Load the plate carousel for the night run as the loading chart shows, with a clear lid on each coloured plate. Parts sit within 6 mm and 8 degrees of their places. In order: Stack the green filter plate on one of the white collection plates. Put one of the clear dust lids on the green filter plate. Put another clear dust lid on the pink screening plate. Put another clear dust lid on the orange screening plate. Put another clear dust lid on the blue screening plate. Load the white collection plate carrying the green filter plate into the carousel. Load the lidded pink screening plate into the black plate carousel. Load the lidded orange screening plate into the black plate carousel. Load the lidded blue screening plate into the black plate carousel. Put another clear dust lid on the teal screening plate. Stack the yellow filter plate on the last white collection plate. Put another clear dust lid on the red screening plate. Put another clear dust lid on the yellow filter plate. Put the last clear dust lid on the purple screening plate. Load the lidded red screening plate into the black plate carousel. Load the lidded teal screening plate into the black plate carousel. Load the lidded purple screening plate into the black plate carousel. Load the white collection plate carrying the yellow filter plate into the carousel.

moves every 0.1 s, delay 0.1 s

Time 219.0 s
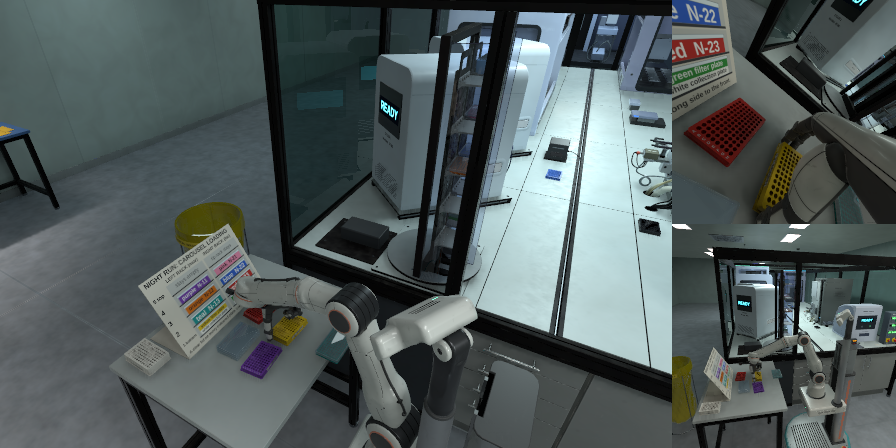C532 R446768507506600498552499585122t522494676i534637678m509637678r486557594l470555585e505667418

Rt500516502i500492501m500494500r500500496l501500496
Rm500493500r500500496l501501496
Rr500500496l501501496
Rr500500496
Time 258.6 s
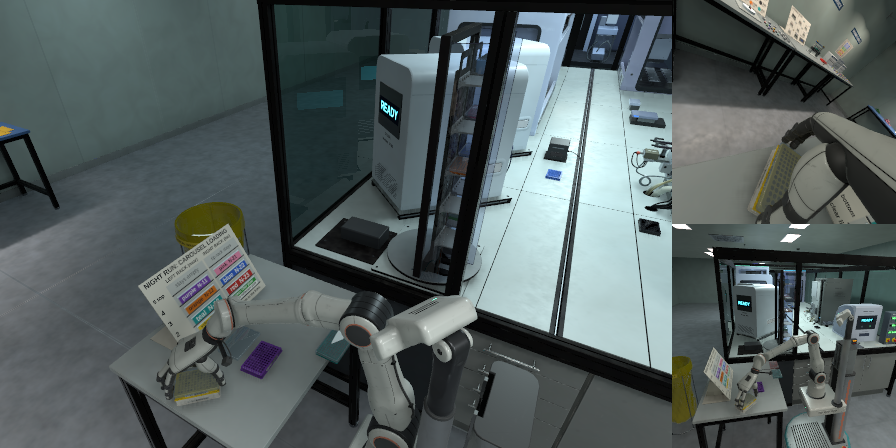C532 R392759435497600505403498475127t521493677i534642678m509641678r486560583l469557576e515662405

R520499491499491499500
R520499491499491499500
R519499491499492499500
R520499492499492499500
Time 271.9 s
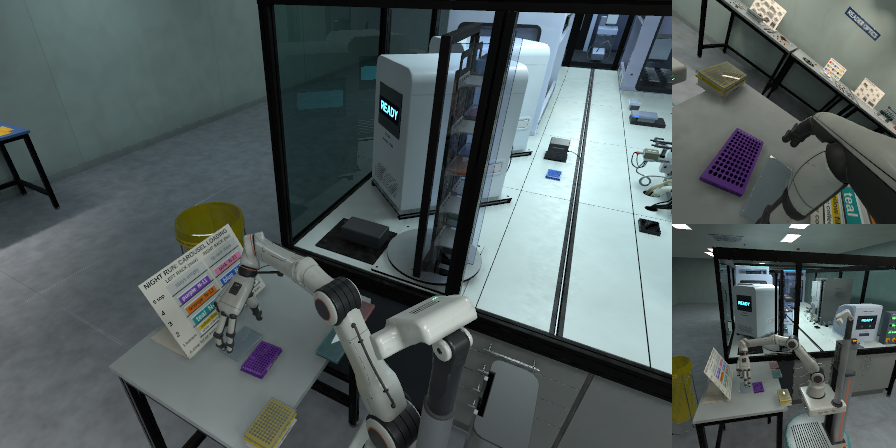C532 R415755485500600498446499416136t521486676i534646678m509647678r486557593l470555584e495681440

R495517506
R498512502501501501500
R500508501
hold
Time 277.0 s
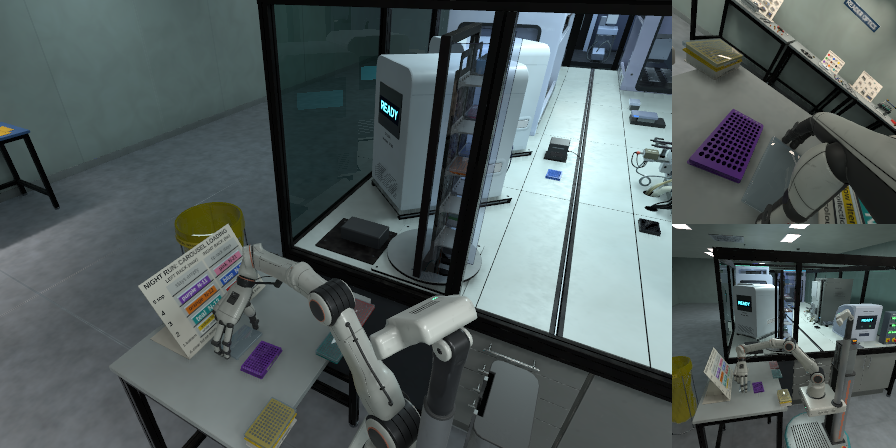C532 R412767487499600499445499416126t521493677i533640678m509641678r486559584l469557576e493684442

R501497499
R501489500
R502479498500499500500
R510470491500497500500
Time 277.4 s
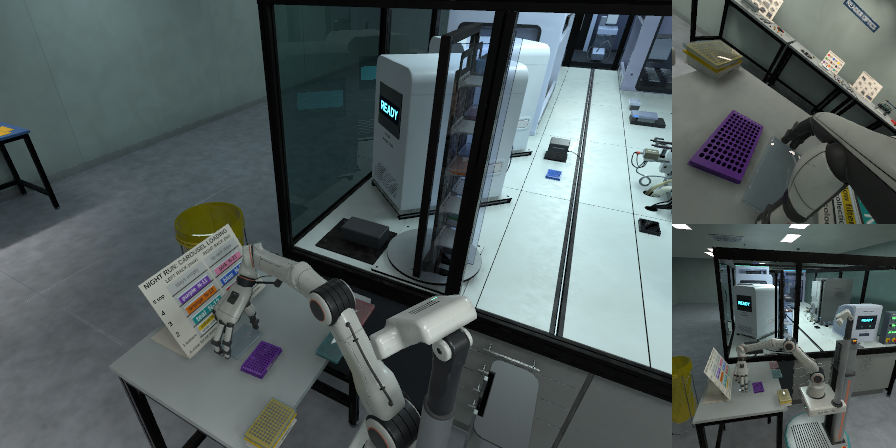C532 R412764487499600499445499416126t521493677i534640678m509641678r486559584l469557576e493683442

R519467483500496500500
R528478476500495500500
R531493472500494500500
R529507474499494499500
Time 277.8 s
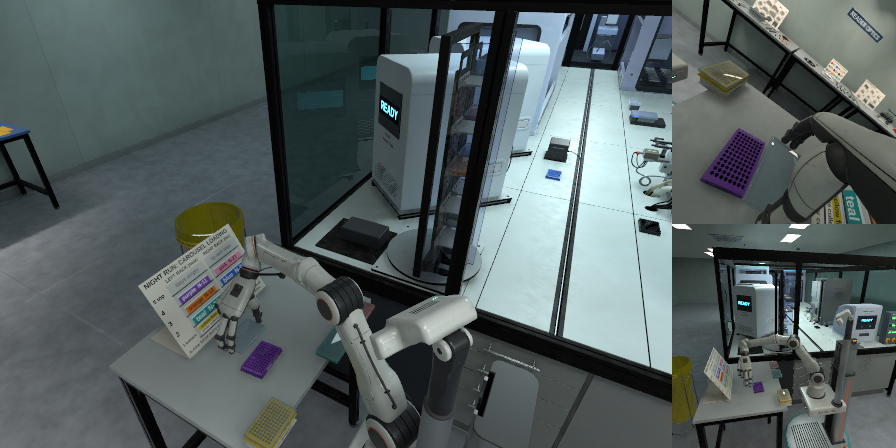C532 R421754479498600500451499413126t521493677i534640678m509641678r486559584l469557576e502673432

R523514479499495499500
R515518486499496499500
R510517491
R505514496
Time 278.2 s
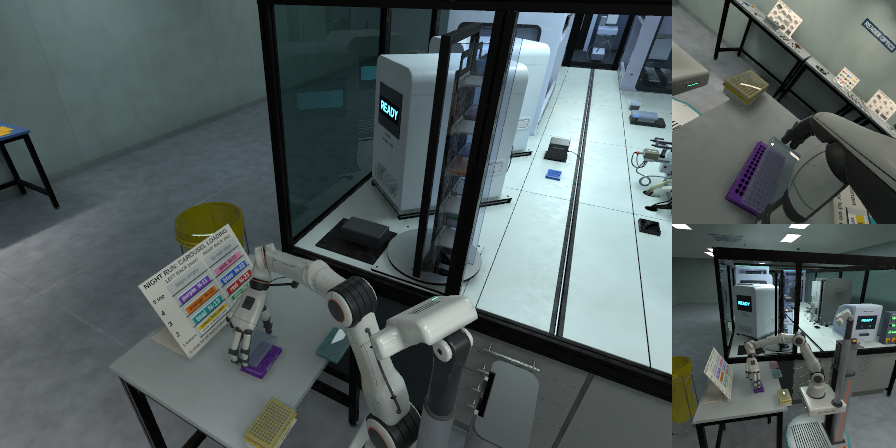C532 R430761471498600500457499410126t521493677i534640678m509641678r486559584l469557576e505670428

R503508498
R501503499
hold
hold
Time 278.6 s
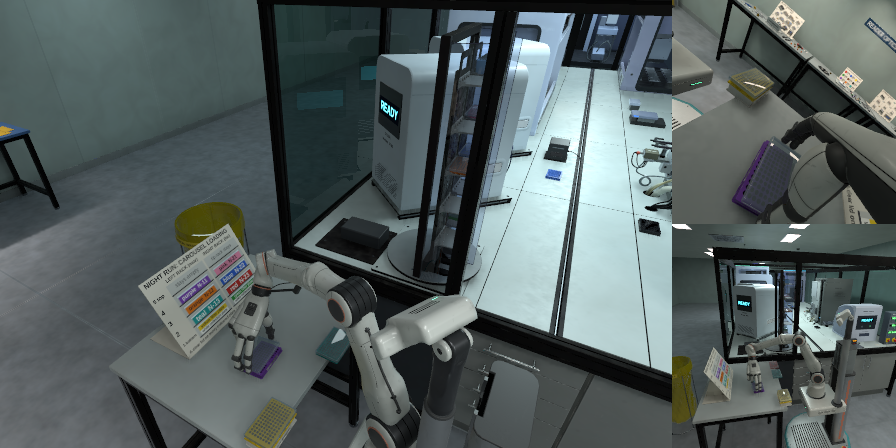C532 R430763471499600499457499410126t521493677i534640678m509641678r486559584l469557576e505671429

hold
Rt501505501i499497501
hold
hold
R503500501498500499500
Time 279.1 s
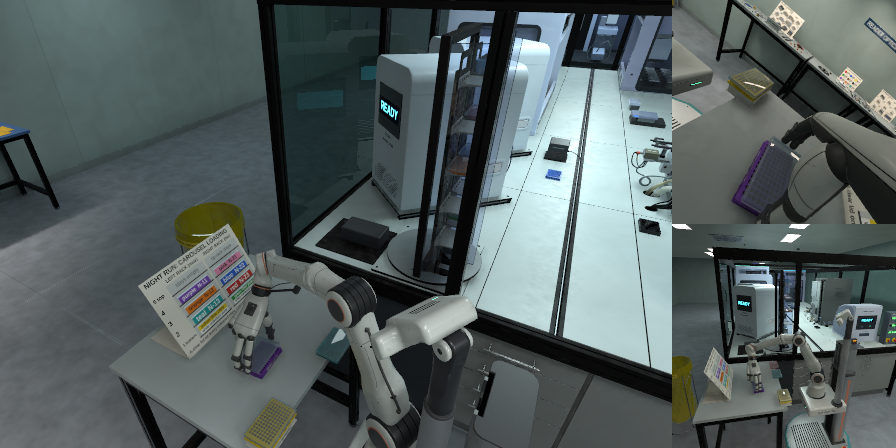C532 R430763471499600499457498410127t522493677i534640678m509641678r486559584l469557576e505671429

R504501502496500497500
R504502503495500497500
R503502502495500498500
R503503501
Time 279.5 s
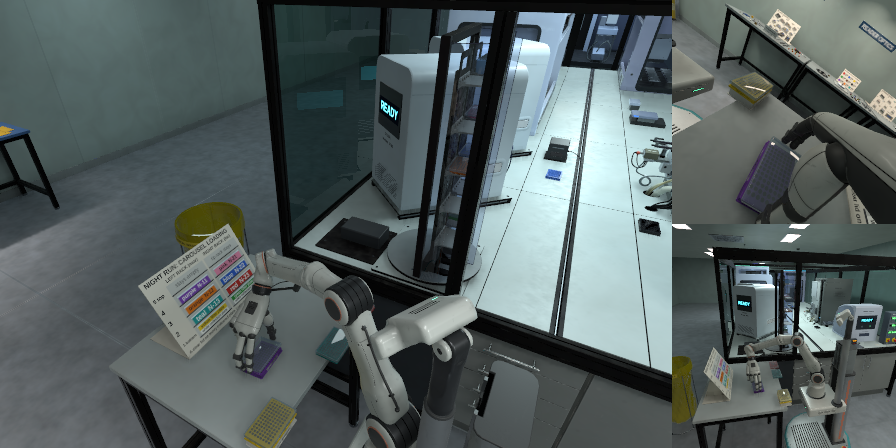C532 R432764472503600492457494410127t522493677i534640678m509641678r486559584l469557576e503673433

R502505499
hold
R501501498
R502499495
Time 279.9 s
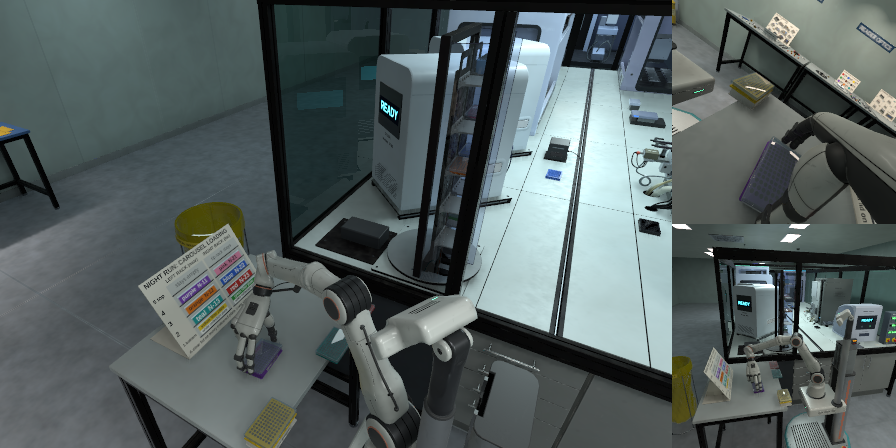C532 R432766472503600492457494410127t522493677i534640678m509641678r486559584l469557576e502674433

R503499493
R503499495501500500500
R502500497502500501500
R501502498503500502500
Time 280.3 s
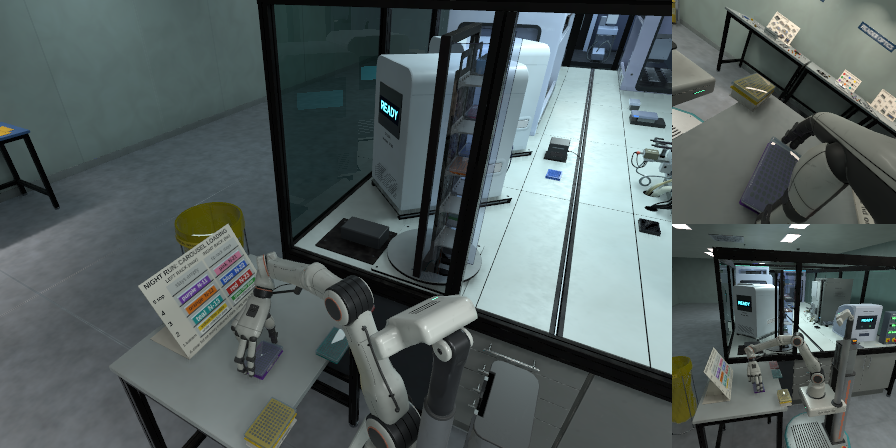C532 R433766470502600493457495410127t522493677i534640678m509641678r486559584l469557576e504672431

R501503499504500502500
R502503499504500502500
R502501499503500502500
R501500499
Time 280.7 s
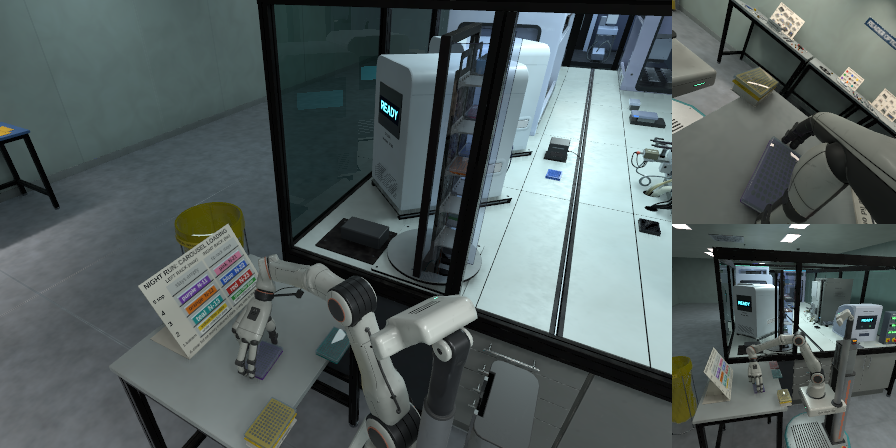C532 R433768470500600498457498410127t522493677i534640678m509641678r486559584l469557576e505670429

hold
hold
hold
R508500495
R517500490
